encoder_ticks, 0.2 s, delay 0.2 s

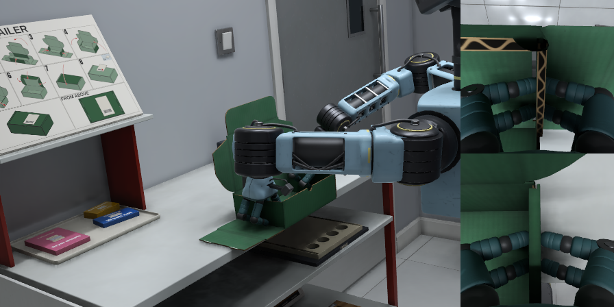R joints 103 37 -110 109 -116 68 -8, 543 -115 873, 50 -2 -86, -3 -100 0, 7, tips 19 -13 107, 19 10 105, -19 10 105, -19 -13 106. L joints 96 32 -103 91 -90 78 148, 521 118 846, 8 1 -100, 2 100 1, 0, tips 18 7 108, 19 -6 106, -19 -6 107, -19 7 108. Torso joints 610. Base. Camera -377 1260 1412, 63 -74 -25, -78 -62 -11
3214,2465,796,3290,732,2821,1952,7,19,-13,107,19,10,105,-19,10,105,-19,-13,106,3136,2409,879,3080,1028,2934,3732,0,18,7,108,19,-6,106,-19,-6,107,-19,7,108,610,0,0,2048

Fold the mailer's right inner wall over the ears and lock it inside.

3211,2471,778,3325,610,2815,2026,5,19,-12,106,19,9,104,-19,9,104,-19,-12,105,3136,2410,879,3081,1028,2932,3732,0,18,-4,101,19,10,87,-19,9,92,-19,-8,97,610,0,0,2048
